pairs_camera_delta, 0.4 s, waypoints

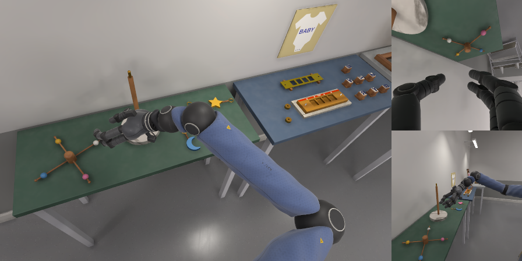R -297 -10 792, -87 8 49, -30 70 -65, 50, tips 0 -37 176, 15 36 178, -15 36 178. Base. Camera 862, 6 -59 -80

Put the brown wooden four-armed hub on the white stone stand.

position x=-61 y=+24 z=+13 rotation rx=+2.7 ry=+19.8 rz=-18.8 grip=+1 thumb thumb_x=+0 thumb_y=+0 thumb_z=+0 index index_x=+0 index_y=+0 index_z=+0 middle middle_x=+0 middle_y=+0 middle_z=+0 | base forward=+0 left=+0 turn_left=+0.0
